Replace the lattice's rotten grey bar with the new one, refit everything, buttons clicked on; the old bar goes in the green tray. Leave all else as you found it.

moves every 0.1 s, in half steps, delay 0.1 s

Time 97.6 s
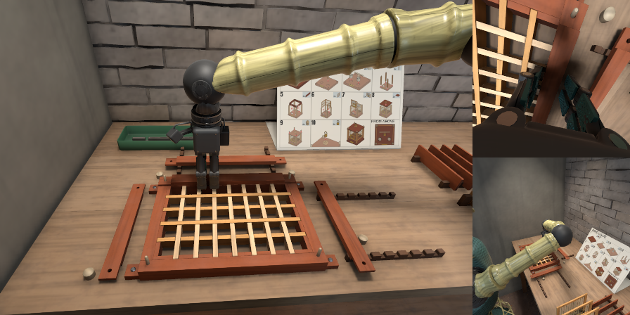C535 R485602377500600500492500600044e600513358

R499464516
R497472534
R495488562e490516508
R494498582e485528513
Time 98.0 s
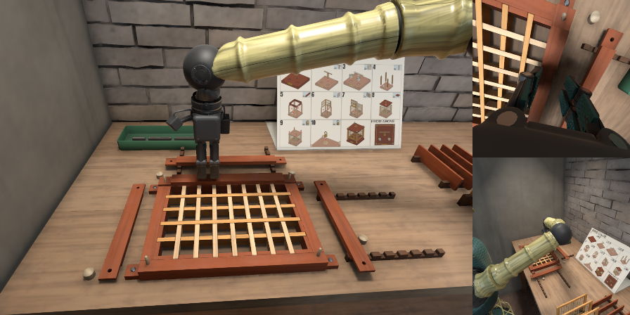C535 R485595382500600500492500600044e600512357

R494506584e483528513
R495512574e479526513
R496524548
R497532524
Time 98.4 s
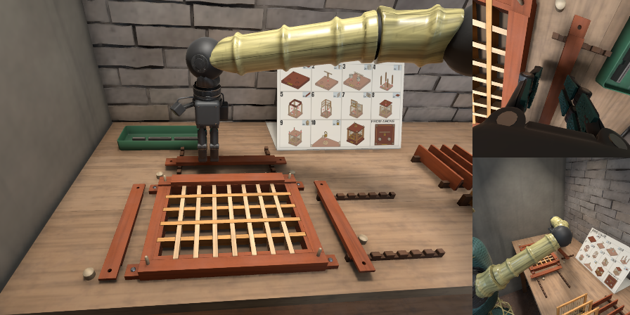C535 R484597399500600500492500600044e596518360

R500524508
hold
hold
hold
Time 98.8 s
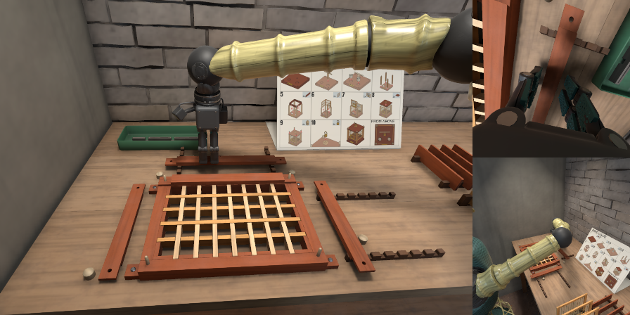C535 R484601401500600500492500600044e595519361

hold
R500504500
R498510500
R498518500
R500522500
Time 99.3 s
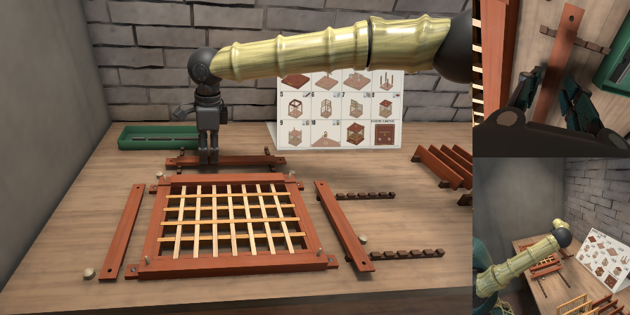C535 R484602401500600500492500600044e595520361

R500514500
hold
hold
R500500498500500500460
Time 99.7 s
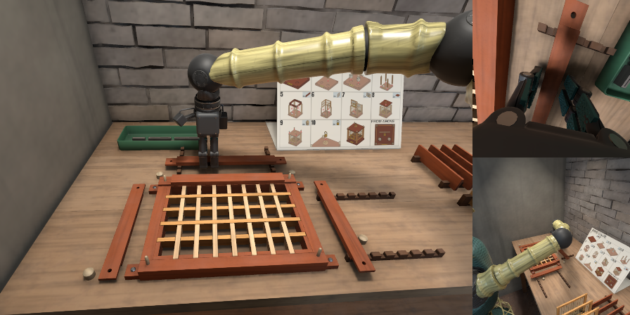C535 R483605401500600500492500600044e594521361

R500500498500500500460
R500498500500500500461
R500498500
hold
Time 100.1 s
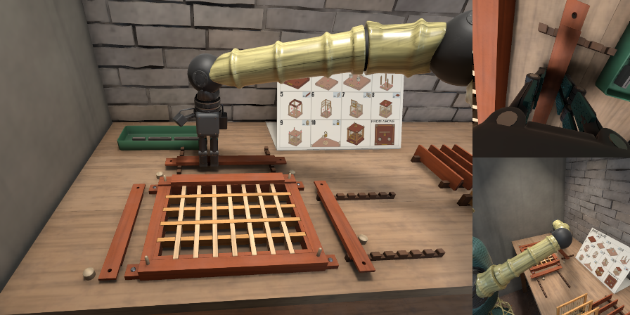C535 R484605401500600500492500600029e595521361

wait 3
R500494500
R500484498
R501458488e508486494
R501438474
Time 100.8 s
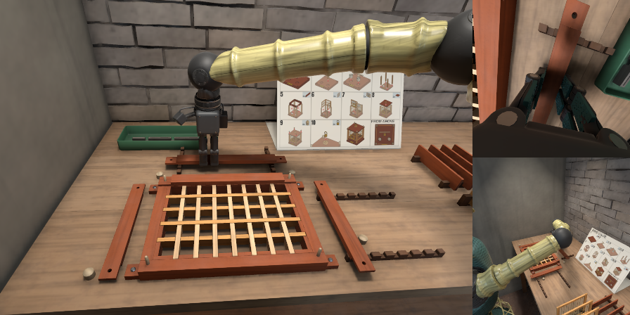C535 R484603400500600500492500600029e596519361

R504444446
R506466418e523464483
R506486404498500500500e525472485
R508496400e523474485
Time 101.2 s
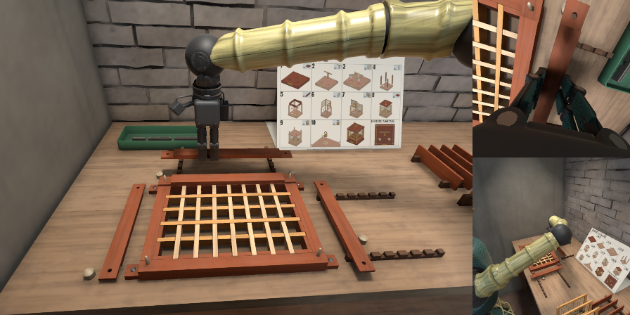C535 R484593389500600501492499600029e599512358

R508500398e517476487
R506500398e513476487
R508500400e509474486
R508500398e507474484
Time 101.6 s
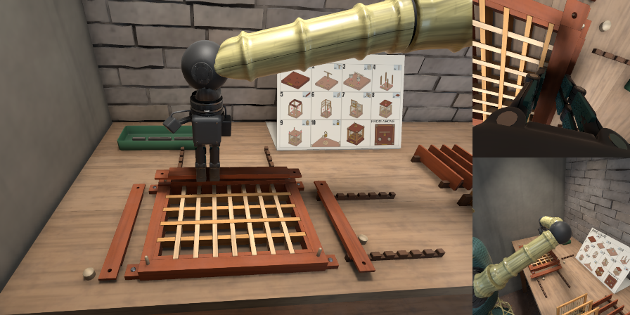C535 R486593365500600501492499600029e603505354

R506498398e503476484
R506500398e499476486
R508500400e495474486
R508500400e493474484
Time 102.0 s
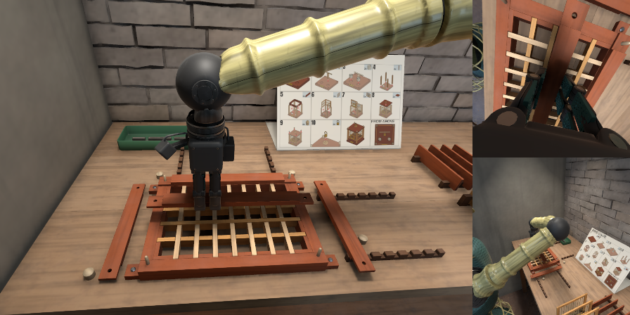C535 R488592346500600501492499600029e604500351

R506500404e489476483
R506502416e487480487
R505512440e486490493
R501520466e486500499
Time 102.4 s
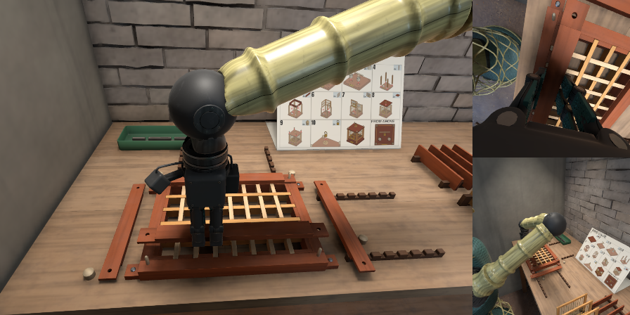C535 R490593324500600501492499600029e601494347

R501516486
hold
hold
hold
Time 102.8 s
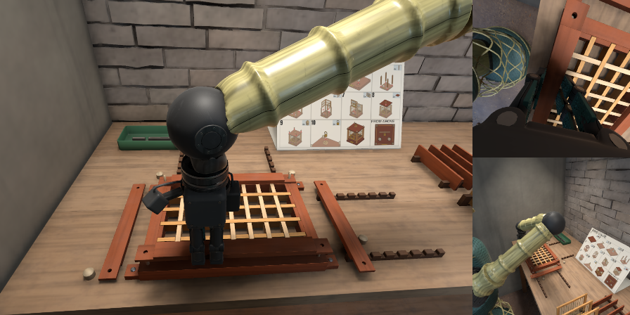C535 R490596321500600500492500600029e600495347

hold
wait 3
R498502498
R498506498
R498512500
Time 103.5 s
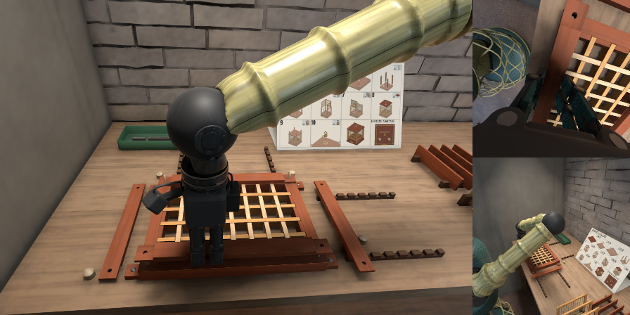C535 R490596321500600500492500600029e599495347

R500518500
R500520498
R500518496
R500516496
